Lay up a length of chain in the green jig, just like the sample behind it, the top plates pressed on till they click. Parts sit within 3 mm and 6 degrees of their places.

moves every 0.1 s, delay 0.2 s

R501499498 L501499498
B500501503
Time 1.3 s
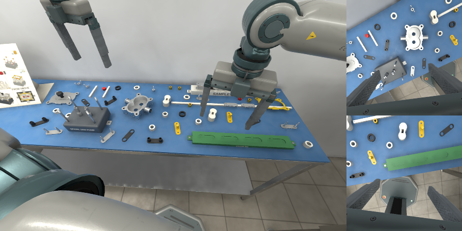C549 R541586320500600500593500462128e622529296 L429563368500600500593500462128e368499308 E522549

B498505512
R500499499 B496509523
B494514535
B492518546
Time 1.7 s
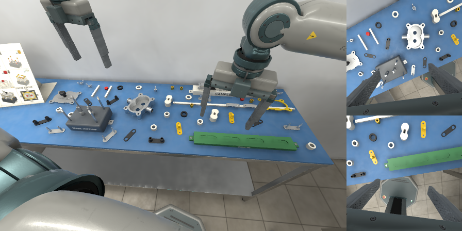C549 R540586320500600500593500462128e620528296 L428563368500600500593500462128e366499308 E522549

B490522556
L498499499 B489525564
B488528571
B487529576
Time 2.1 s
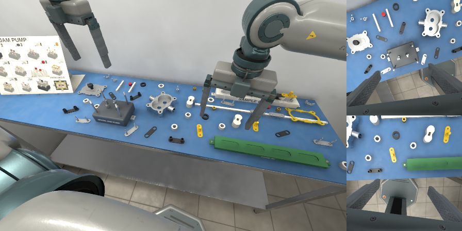C549 R540586320500600500593500462128e625528293 L428563368500600500593500462128e371499311 E522549

B486530579
B485531580
B485531580
B486530577
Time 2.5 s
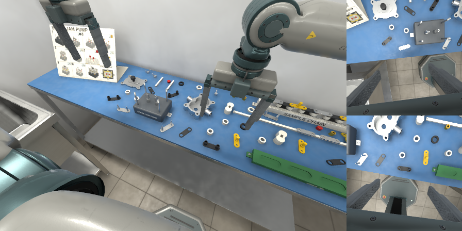C549 R541586320500600500593500462128e621528296 L428563368500600500593500462128e367499308 E522549

B487528573
B488525567
B490522559
B492519550
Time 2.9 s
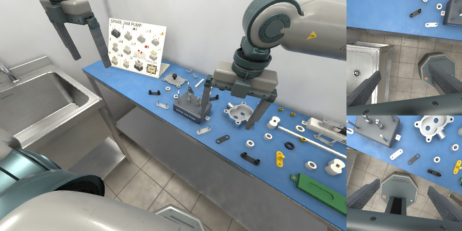C549 R541586320500600500593499462128e622528296 L429563368500600500593499462128e368499308 E522549

B494516540
R501500499 B495511529
B497507517
hold
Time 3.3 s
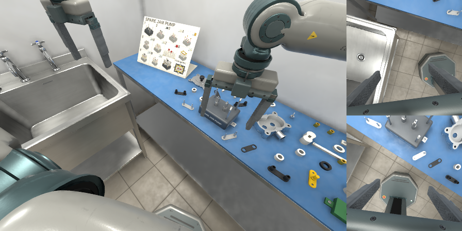C549 R541586320500600500593499462128e623529296 L429563368500600500593499462128e369499308 E522549

hold
hold
hold
hold
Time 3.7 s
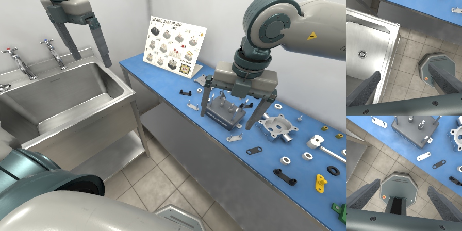C549 R541586320500600500593500462128e621529296 L429563368500600500593500462128e367499308 E522549

hold
E488500
E464500
E430500
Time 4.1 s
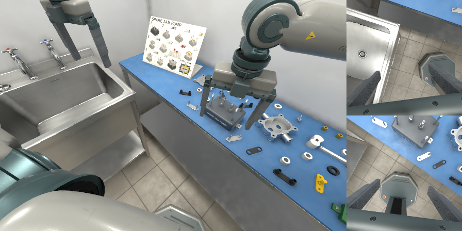C549 R539586321500600500593500464128e620529299 L426563367500600500593500464128e366499305 E521549

E397500
E370500
E354500
E351500
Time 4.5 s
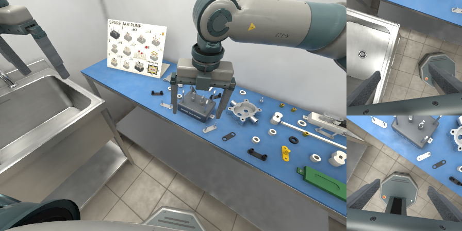C549 R498586329500600500600500506128e581529342 L376563323500600500600500506128e348499243 E496549

E360500
E380500
E411500
E447500
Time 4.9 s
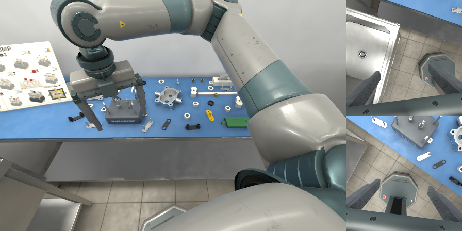C549 R446586312500600500580500560128e508529369 L347563240500600500580500560128e366499157 E463549

hold
hold
hold
hold
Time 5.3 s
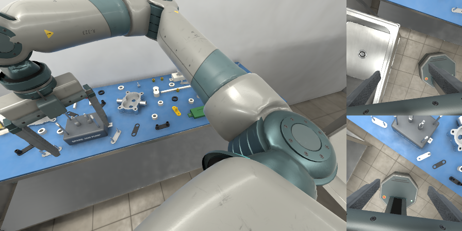C549 R436586304500600500572500570128e490529368 L347563220500600500572500570128e377499141 E456549

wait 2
R500501501500502500460
R496502502500505500460
R488507503500512500460
R478512505500519500460
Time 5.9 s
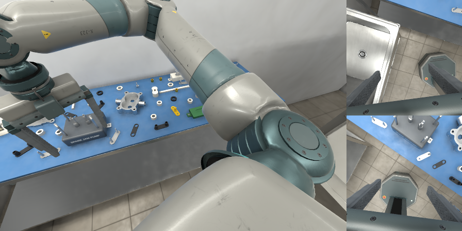C549 R435586304500600500573500568092e489529368 L347563220500600500572500570128e377499140 E456549

R466518507500530500460
R457523509500538500483
R450527511501544501500
R447528512501546501500
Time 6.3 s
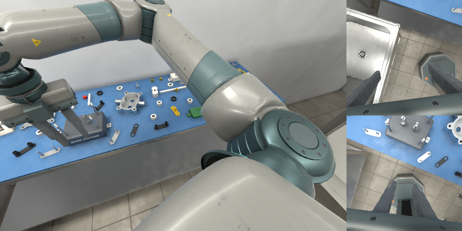C549 R425591306501600500590499544036e484531366 L347563220500600500572500570128e377499140 E456549

R446529512501547501500
R445529512501548501500
R445529512501548501500
R445529512501548501500
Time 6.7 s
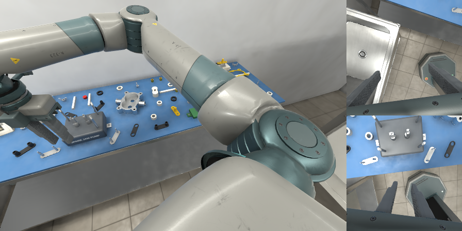C549 R407601310502600500600498492036e475536360 L347563220500600500572500570128e377499140 E456549

R445529512501548502500
R446529512501547502500
R449528511501545502500
R454527510501540502500
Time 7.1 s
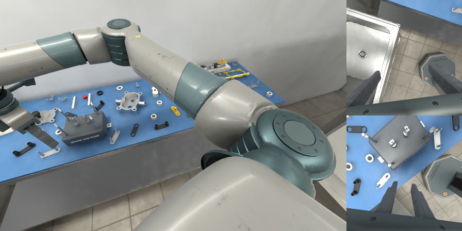C549 R389611314502600500580499441036e465542351 L347563220500600500572500570128e378499140 E456549

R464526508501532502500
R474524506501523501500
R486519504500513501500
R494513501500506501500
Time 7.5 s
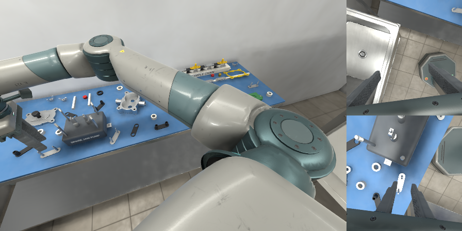C549 R375621317501600500551499414036e456548342 L347563220500600500572500570128e378499141 E456549

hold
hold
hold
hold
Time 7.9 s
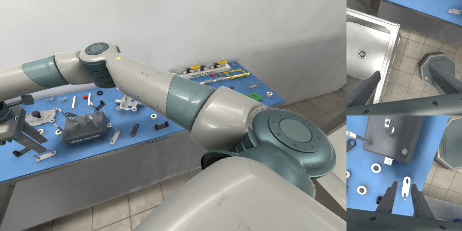C549 R373624317501600500546500411036e455550340 L347563220500600500572500570128e378499140 E456549

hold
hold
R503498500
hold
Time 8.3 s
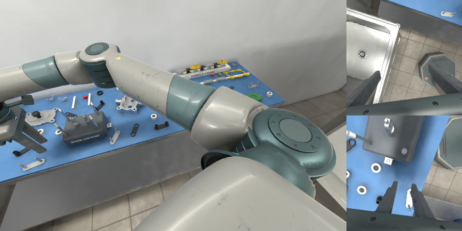C549 R373624317501600500546500411036e455550340 L347563220500600500572500570128e378499140 E456549

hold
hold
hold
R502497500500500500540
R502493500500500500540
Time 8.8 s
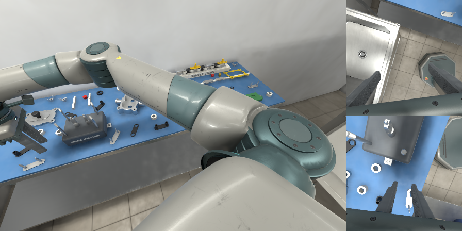C549 R373624317501600500546500411036e455550341 L347563220500600500572500570128e378499140 E456549

R502485500500500500540
R502476500500500500515
R502468500
R501463500
